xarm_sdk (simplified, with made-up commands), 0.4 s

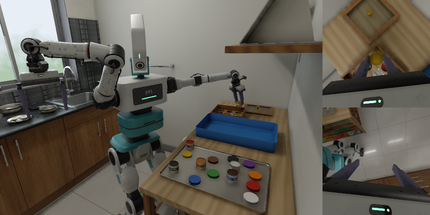R 139 -507 359, 0 0 -100, 0 -100 0, 128. L 217 863 118, 8 32 -94, 97 -22 0, 49. Base. Camera 1034 -586 614, -76 57 -32, 61 79 -3
right.set_servo_cartesian([138.6, -506.6, 359.0, 180.0, 0.0, 0.0])
right.set_gripper_position(850)
left.set_servo_cartesian([217.1, 862.8, 118.4, 179.7, -19.4, 77.2])
left.set_gripper_position(324)
base.move(0.0, 0.0, 0.0)

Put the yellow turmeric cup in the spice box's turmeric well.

right.set_servo_cartesian([138.5, -506.7, 359.0, 180.0, 0.0, 0.0])
left.set_servo_cartesian([215.9, 863.0, 89.4, 179.7, -19.4, 77.2])
left.set_gripper_position(285)
